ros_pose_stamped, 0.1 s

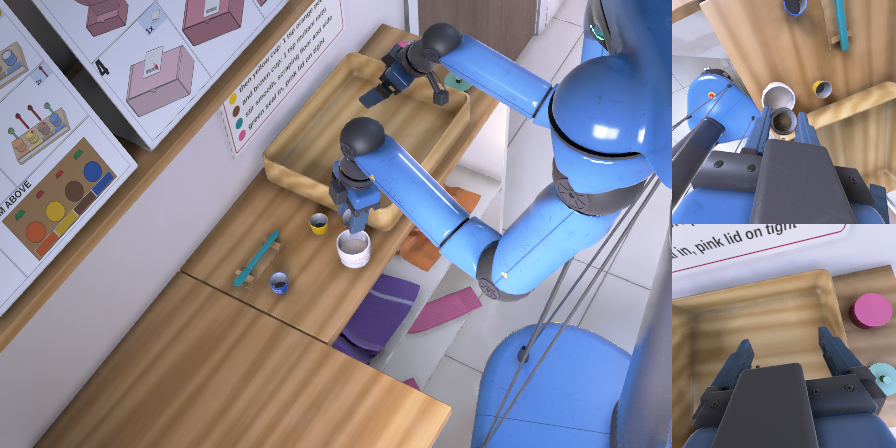R 495 -366 116, 60 -22 -77, -34 -94 0, 94. L 482 -22 120, 17 -1 -99, 61 -79 11, 36. Base. Camera 139 1037 1554, 20 -57 -79, -97 -21 -10
right_pose: {position: {x: 0.4952, y: -0.3663, z: 0.1163}, orientation: {x: 0.926, y: -0.162, z: 0.336, w: 0.059}}
right_gripper: {position: 0.0940}
left_pose: {position: {x: 0.4823, y: -0.0223, z: 0.1199}, orientation: {x: 0.942, y: 0.325, z: 0.078, w: 0.033}}
left_gripper: {position: 0.0358}
base: {forward: 0.0000, left: 0.0000, turn_left: 0.000}

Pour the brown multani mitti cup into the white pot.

right_pose: {position: {x: 0.4952, y: -0.3662, z: 0.1163}, orientation: {x: 0.926, y: -0.162, z: 0.336, w: 0.059}}
left_pose: {position: {x: 0.4755, y: -0.0349, z: 0.1097}, orientation: {x: 0.908, y: 0.417, z: 0.019, w: 0.028}}
left_gripper: {position: 0.0319}
base: {forward: 0.0002, left: 0.0002, turn_left: 0.000}
